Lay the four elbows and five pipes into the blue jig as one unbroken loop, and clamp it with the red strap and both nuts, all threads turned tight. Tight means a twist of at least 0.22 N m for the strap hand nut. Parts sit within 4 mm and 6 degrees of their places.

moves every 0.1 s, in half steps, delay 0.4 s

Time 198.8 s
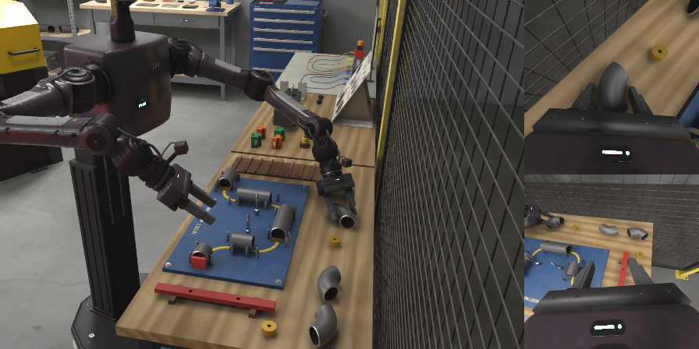C527 R478644488576564504506500400063e350598497 L572699576528578444410500456052e502622667

hold
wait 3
L499482502
L499462502
L497430501
L492408503500500500500
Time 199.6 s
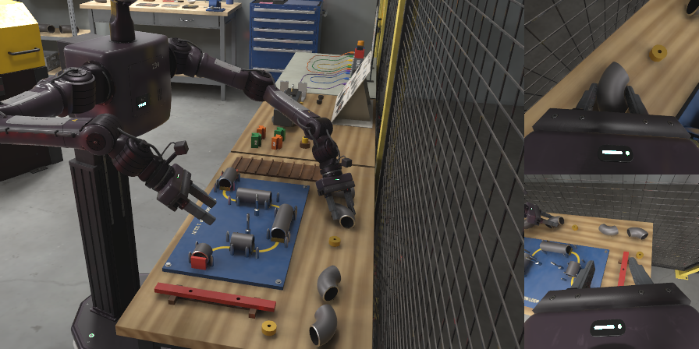C527 R478644488576564504506500400063e350598497 L572699576527578443410500456052e502622667

L480398507
L464404510500498500500
L440428516500496500500
L419456522500494500500
L405480526500494500500
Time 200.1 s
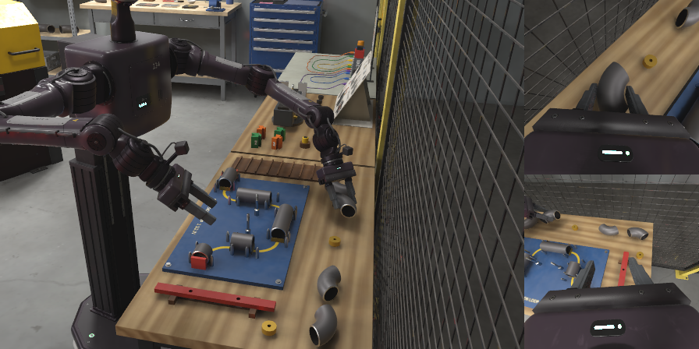C527 R478644488576564504506500400063e350598498 L571687577528578444410500456052e503617672

L400492526502494501500
L398498525501492503500e485496544
L398500525501492503500
L401508524500494500500
L408522522500494500500
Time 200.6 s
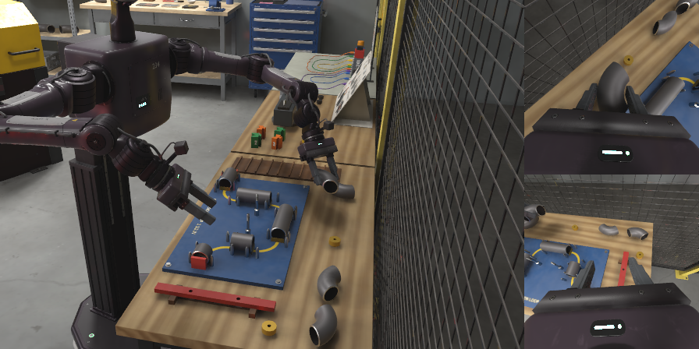C527 R478644488576564504506500400063e350598498 L554671581530578445412501452052e501612688

L439540515
L471550508
L492542503499500502500
L499524504
L499508502
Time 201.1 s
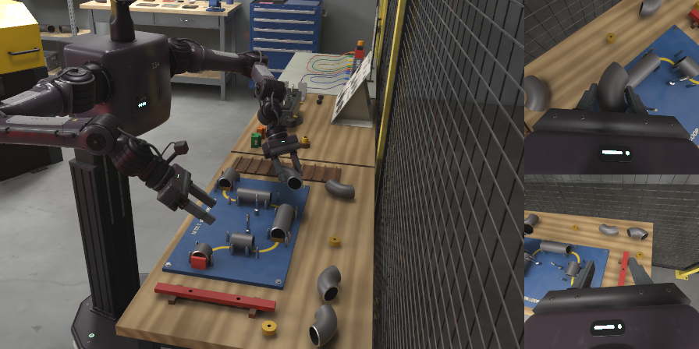C527 R478644488576564504506500400063e350598497 L528673588534579449416501446052e497613699

L497500503
hold
hold
L499498502
hold
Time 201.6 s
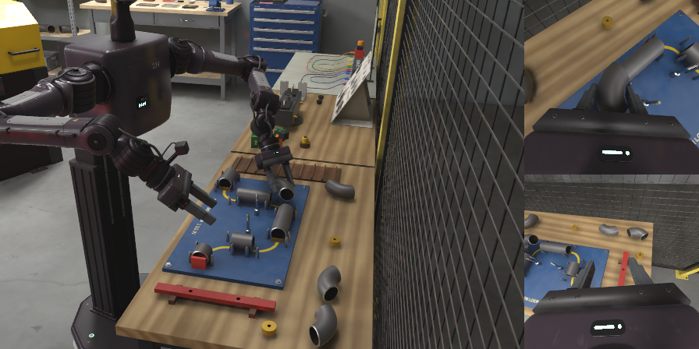C527 R478644488576565504506500400063e350598497 L524683589533579449416500446052e496617700

hold
hold
hold
hold
hold
